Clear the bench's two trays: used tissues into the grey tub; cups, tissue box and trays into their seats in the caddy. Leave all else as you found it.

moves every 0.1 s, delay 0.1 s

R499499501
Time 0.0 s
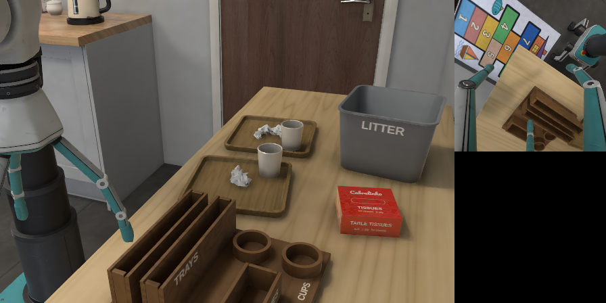C526 R444584362500600500531500595175t500404700i583548700m417548700e357506348

Rt500506500i495497500m505497500
R499499502500499500500t500512500i490494500m510494500
R500498502500498500500t500512500i490494500m510494500
Rt500511500i491495500m509495500
Rt500511500i490495500m510495500
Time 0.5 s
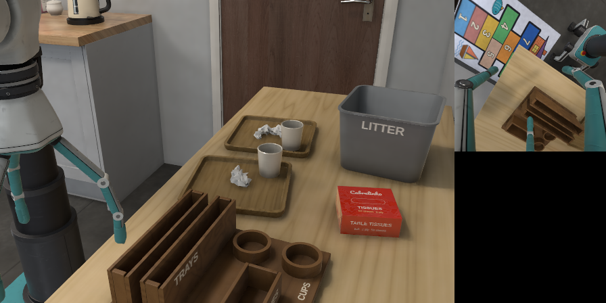C526 R444584362500600500530500595156t500416700i573542700m427542700e357505348

Rt500511500i491495500m509495500
Rt500511500i491495500m509495500
Rt500511500i491494500m509494500
Rt500511500i491494500m509494500
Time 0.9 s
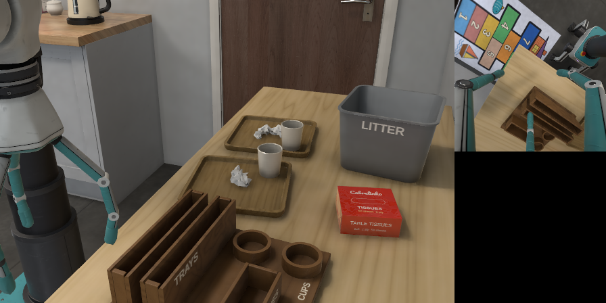C526 R444584362500600500530500595129t500430700i562536700m438536700e357506348

Rt500511500i490494500m510494500
R499498503t500511500i490495500m510495500
Rt500511500i490495500m510495500
Rt500512500i490494500m510494500
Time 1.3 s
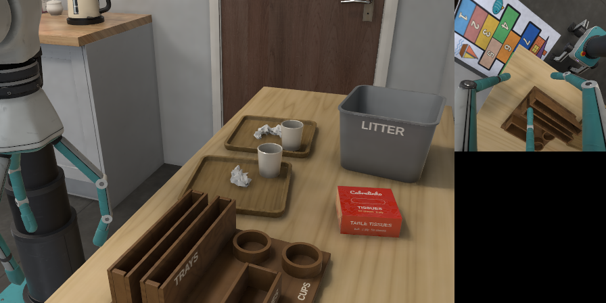C526 R444584362500600500530500595099t500445700i549528700m451528700e357506348

R499498501t500512500i490494500m510494500
Rt500505500i490494500m510494500
Rt500505500i496497500m504497500
Rt500501500i499500500m501500500
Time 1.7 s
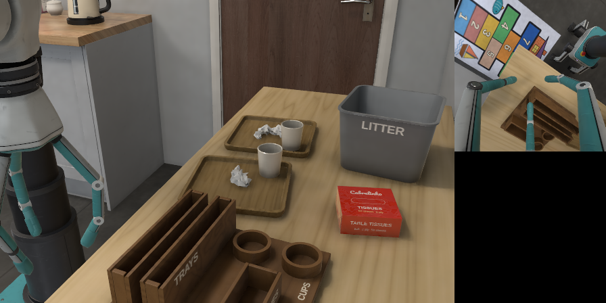C526 R444584362500600500530500595070t500459700i536521700m464521700e357505348

Rt500508499i493496499m507496499 B501505500
Rt500502500i498499500m502499500 B501514499
Rt500505499i494496499m506496499 B502524498
Rt500498500i502501500m498501500 B504534497
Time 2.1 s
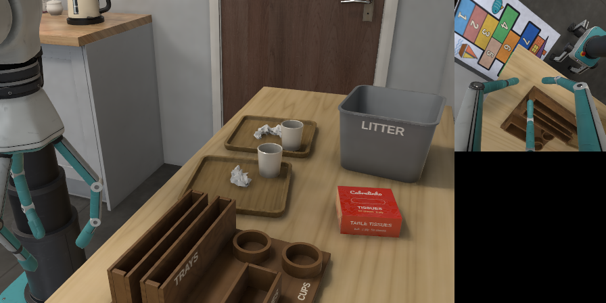C526 R445584363500600501530499595058t500465699i531518699m469518699e358506350

B505544496
B506552496
B507557496
B507561495
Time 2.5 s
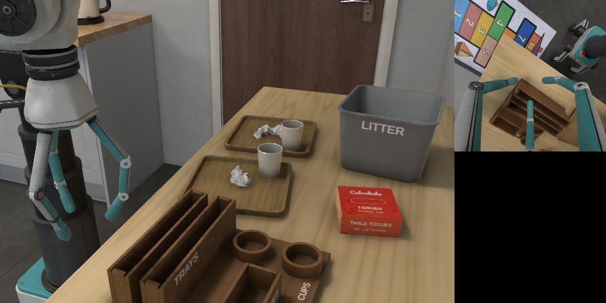C526 R451584380500600500531500595061t500463699i532518699m468518699e365506367

B507564495
B507565495
B507565495
B507563495
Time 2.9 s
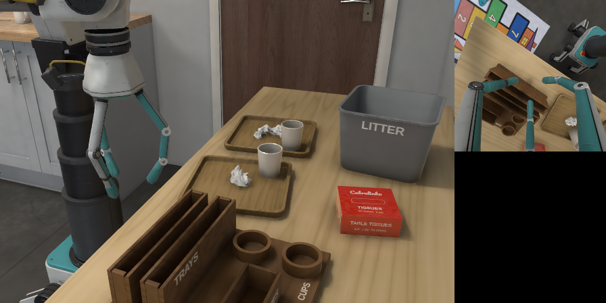C526 R462583405500600500532500595062t500463699i532519699m468519699e374506393

B507559495
B506554496
B505547496
B505539497
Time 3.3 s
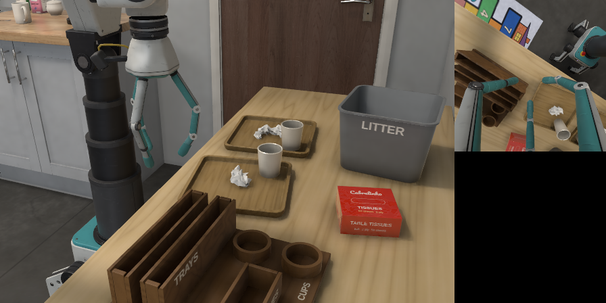C526 R472583428500600500534500594062t500463699i532519699m468519699e383505417

B504530498
B502520499
B501510499
hold
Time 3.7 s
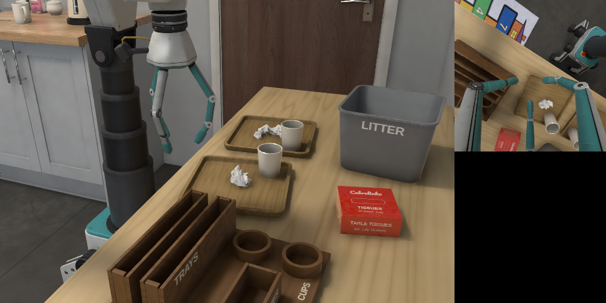C526 R477583440500600500534500594062t500463699i532519699m468519699e388505430

hold
hold
hold
hold
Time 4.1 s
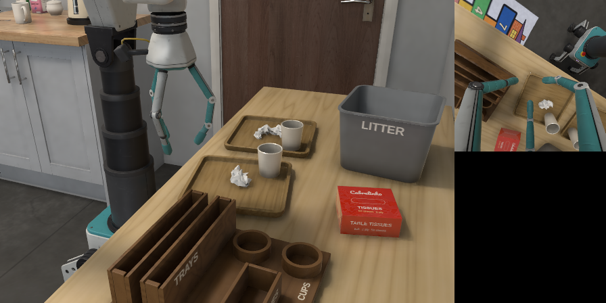C526 R477584439500600500534500594062t500463699i532519699m468519699e388505430

hold
hold
hold
hold
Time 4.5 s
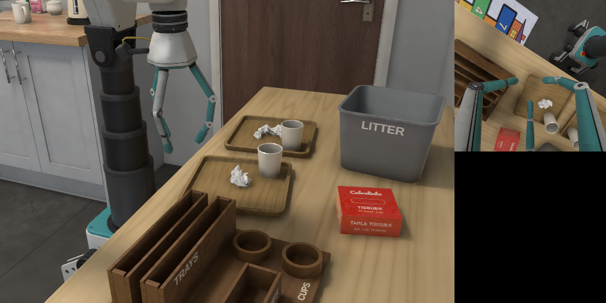C526 R477584440500600500534500594062t500463699i532519699m468519699e389505430

hold
R501499503500498500500
R507502506500493500500
R516506512501484500500
R526511519502474499500e525513498
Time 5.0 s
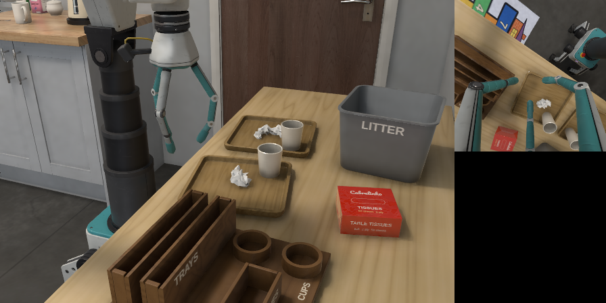C526 R478584441500600500529500596062t500463699i532519699m468519699e390506430

R535514526502465499500e536514498
R541514531501458499500e545513499
R543512535500454499500e548510500
R542509535499454499500e547508502
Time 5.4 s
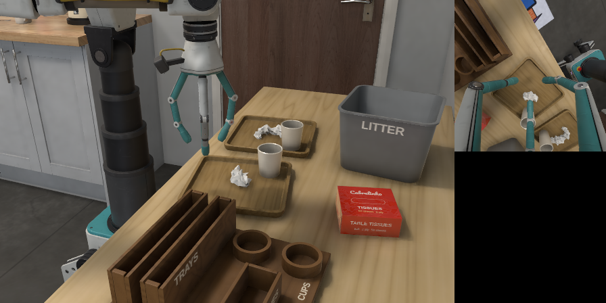C526 R491589450500600503485497599062t500463699i532519699m468519699e402511429

R538507531498458499500e545505504
R530504525498465499500e535502504
R521502518498475499500e523500503
R511500510499487499500
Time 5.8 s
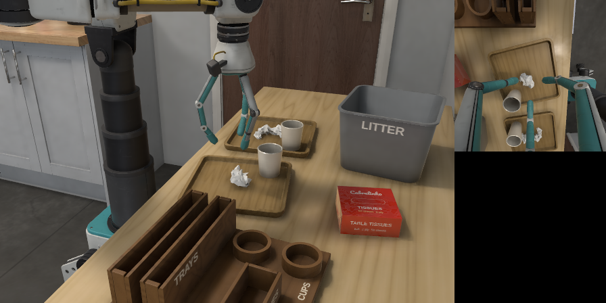C526 R504592460499600501440499580062t500463699i532519699m468519699e420513431

R503499505
hold
hold
R500505501
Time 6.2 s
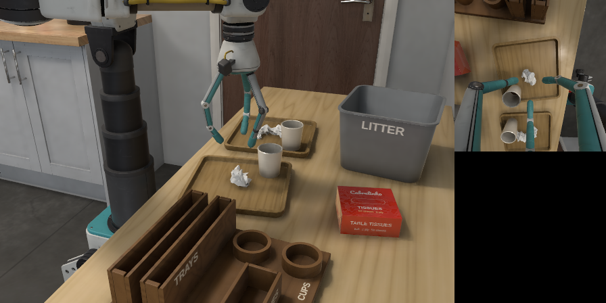C526 R506592462500600500434500575062t500463699i532519699m468519699e423513431

R500513501
R499524501500499500500
R499531500
R499535500
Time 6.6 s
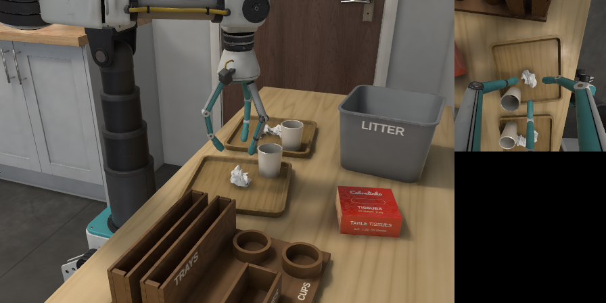C526 R506598462500600500434500575062t500463699i532519699m468519699e423515432

R499534500t500502500i498499500m502499500
R499531501499500499500t500505500i496498500m504498500
R499526501
R499520501t500505500i496498500m504498500
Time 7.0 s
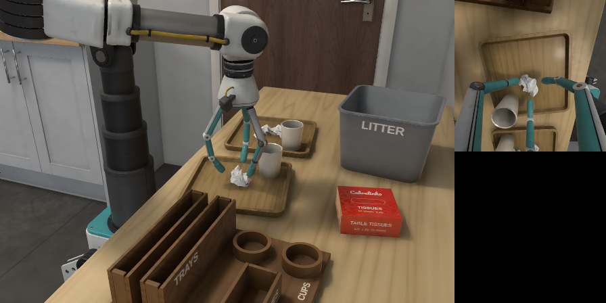C526 R506611461500600500433500575056t500467699i530517699m470517699e424519433

R500515502t500505500i496498500m504498500
R500509502t500505500i496498500m504498500
R500504502t500505500i496498500m504498500
R499501501t500504500i496498500m504498500
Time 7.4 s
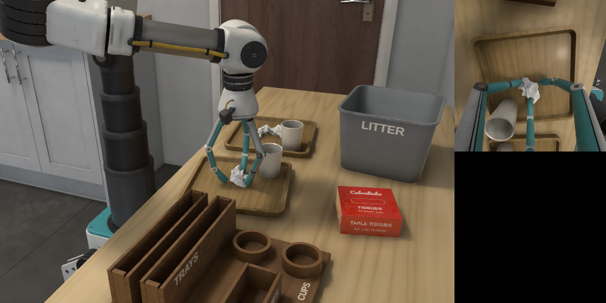C526 R506616461500600500433500575044t500473699i525515699m475515699e424522433

Rt500504500i496498500m504498500
Rt500504500i496498500m504497500
Rt500504500i496497500m504497500
Rt500504500i496497500m504498500
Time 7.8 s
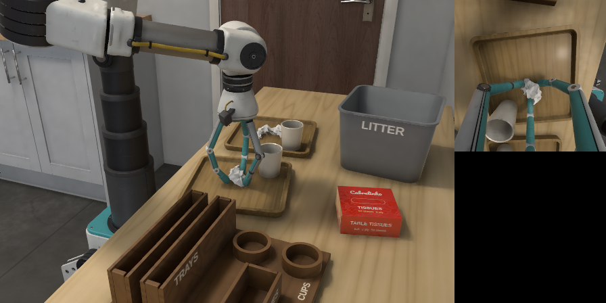C526 R506617461500600500433500575033t500478699i520512699m480512699e424522433

Rt500504500i496498500m504498500
Rt500504500i496498500m504498500
Rt500504500i496498500m504498500
Rt500504500i496498500m504498500
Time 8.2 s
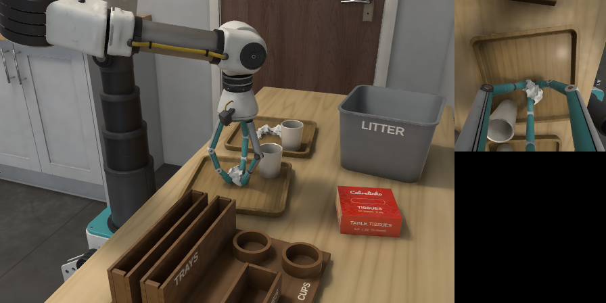C526 R506617461500600500433500575022t500484699i515509699m485509699e424522433

Rt500504500i496498500m504498500
Rt500504500i496498500m504497500
Rt500504500i496497500m504497500
Rt500504500i496497500m504497500
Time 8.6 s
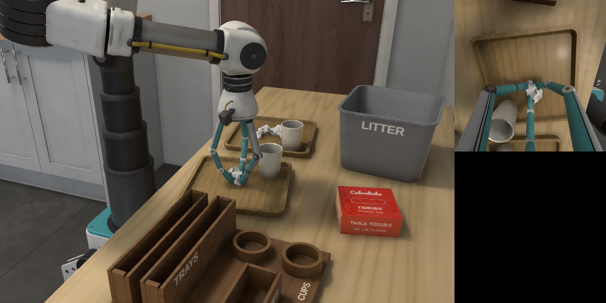C526 R506616461500600500433500575011t500489699i510506699m490506699e424522433

Rt500504500i496497500m504498500
Rt500504500i496498500m504498500
Rt500505500i496498500m505497500
R500497502t500505500i495497500
R500494502t500506499i494497499m506496499
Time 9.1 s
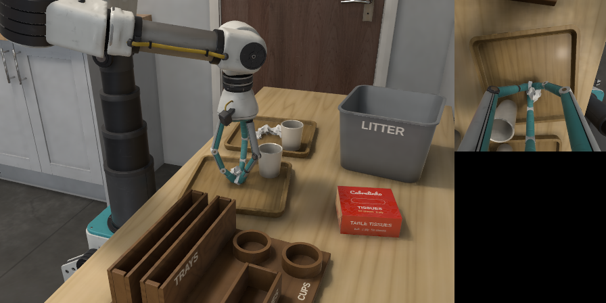C526 R506616461500600500433500575003t500493700i507504700m493504700e424522433

R500488502t500503499i493496499m507496499
R501480502t500504498i495497498m505497498
R503469503500500498500t500510496i489493495m511493495
R507459505499500497500t500516494i482490491m518490491
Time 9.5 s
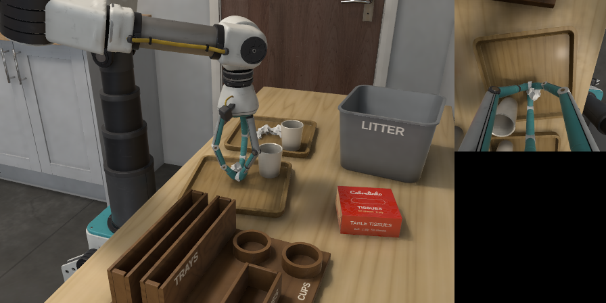C526 R506612462501600500433501575003t500493701i507504701m493504701e424520433

R511448509499500495500t500519492i478488489m522487489e499482496
R515440511499500494500t500518493e502479496
R519434514498500492500
R522431516498500491500
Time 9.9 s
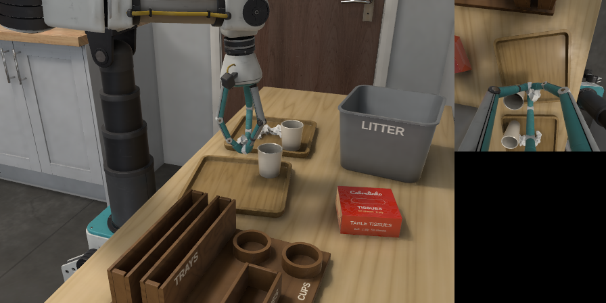C526 R510596464506600499434505575002t500494700i506504701m493504701e424515432

R525430518498500490500
R528433518498500490500
R533443518498500489500
R538455519498500489500
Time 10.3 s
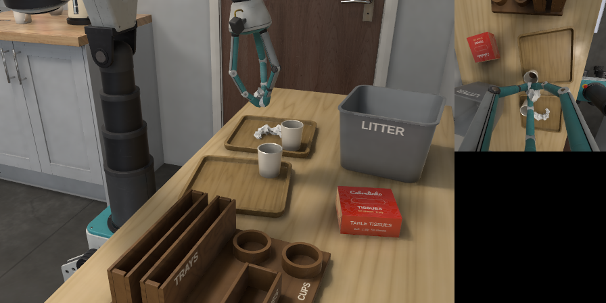C526 R520572469518598496435515574002t500494700i506504701m493504701e428508432

R545472519497500489500
R552486520497500489500
R560501520498500489500
R566511519498500489500e539508518
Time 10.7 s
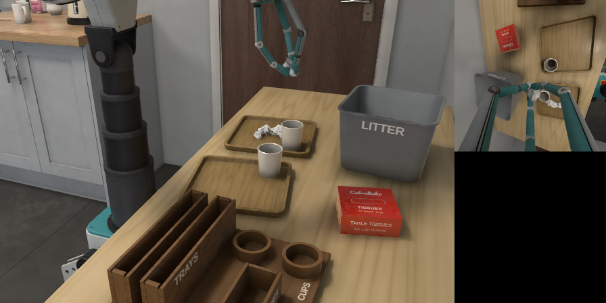C526 R536560475531595493438526574002t500494700i506504701m493504701e439506435

R569518518498500490500e542510522
R571520516498500491500e544510526
R571521514498500493500
R570520512498500493500
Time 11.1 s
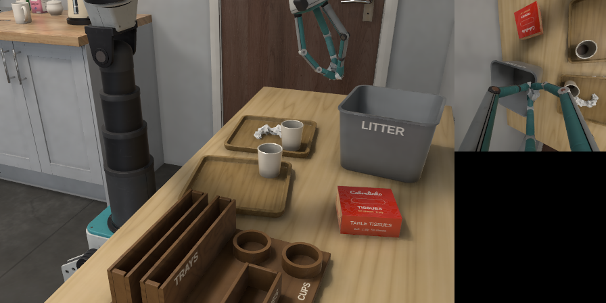C526 R562565481541591492441534573002t500494700i506504701m493504701e455509443

R564518510498500494500
R556515509499500495500
R545512507499500496500
R534509505
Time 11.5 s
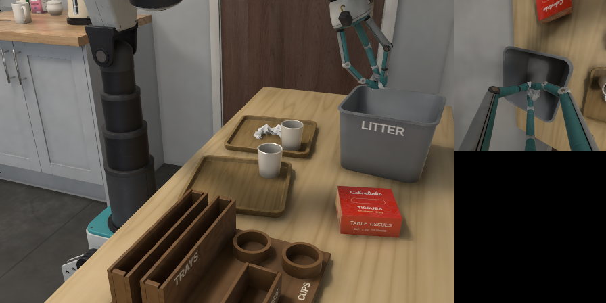C526 R586571485547588491443538573002t500494700i506504701m493504701e471512455

R520506503
R509502502
hold
R499499501500500498500
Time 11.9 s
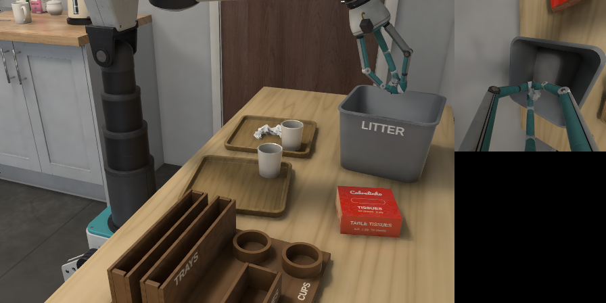C526 R596574486548587490444540572002t500494700i506504701m493504701e477513462

R499499501
hold
R500499502500500500500i479488490
R501504501t500510495i487492493m513492493
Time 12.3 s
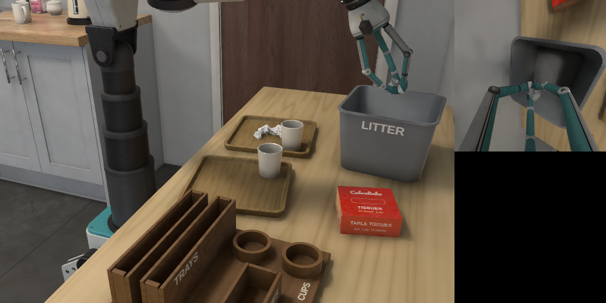C526 R596574486550586490444540573002t500494700i506504701m493504701e476514461

R503511500t500493498i504502497m496502497
R505518499t500480500i517509499m484509499
R507522499t500477501i520511500m481511500
R507523499t500485501i515509501
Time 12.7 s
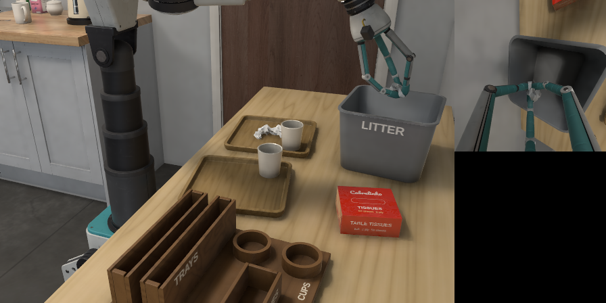C526 R597578486549586490444540573015t500485699i511506698m489507699e477515462

R506522499t500496500i505503500m495503500
R505518500499500500500
R504513500
R502508501
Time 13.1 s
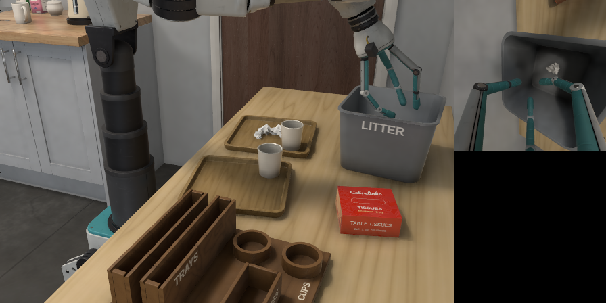C526 R599586485549587490444540572046t500471700i526514699m475515699e478519465

R500504501
hold
R499500501
hold
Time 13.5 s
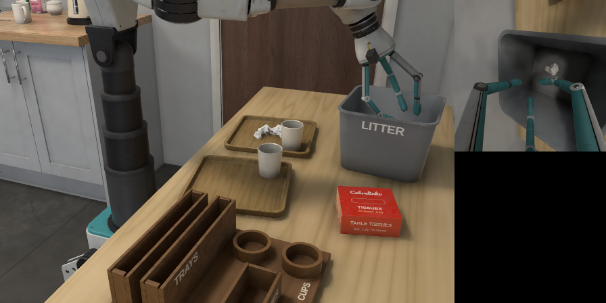C526 R600589485549587490444540572046t500471700i526514699m475515699e479520466

hold
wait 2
R497490502
R494482503
R488474506500498502500
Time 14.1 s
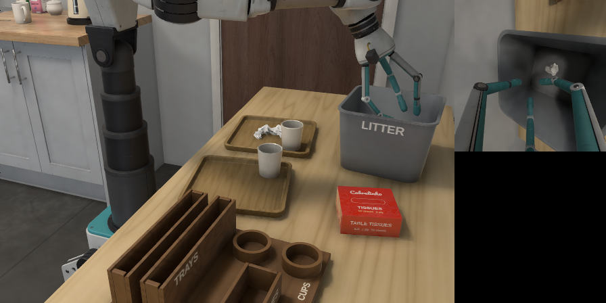C526 R600588485549587490444540572046t500471700i526514699m475515699e479520466

R481472510499495504500t500497500i502501500m498501500
R472470516497491507500t500492500i507504500m493504500
R463472522496486510500
R454479528495481514500
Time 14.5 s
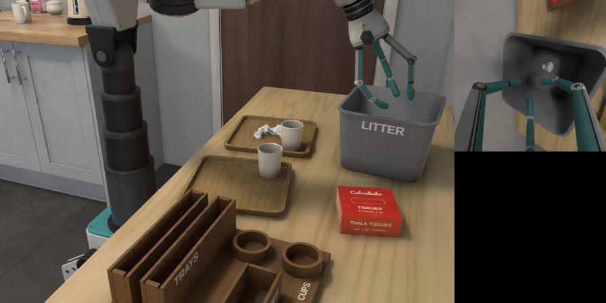C526 R594579488546588491439539569052t500467700i528516699m472516700e477515462

R448488533495476517500
R443499538495472519500
R441507540495470520500
R440517541496471519500
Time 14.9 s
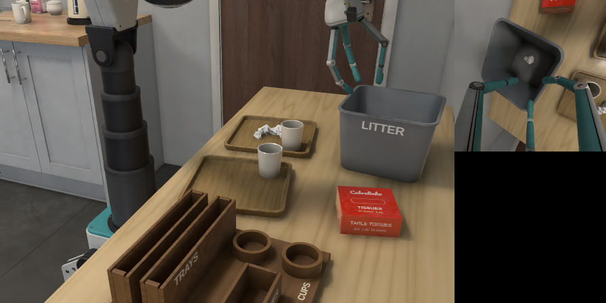C526 R575575499531595496417530547062t500463700i532518699m468519699e475511459

R442524540498474518500
R443531539499478516500
R446534537500481513500
R452535533500485510500
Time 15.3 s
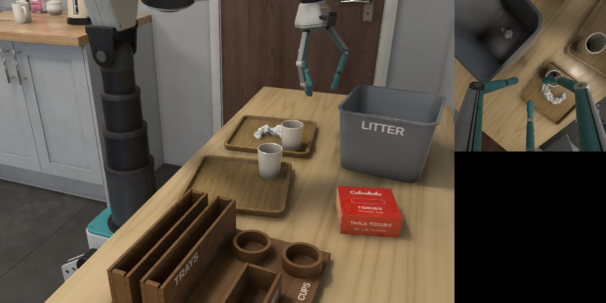C526 R553583512511599499402511515062t500463700i532518699m468519699e474514459

R459532527500489507500
R468526522501493505500
R475520517501495503500
R485511511
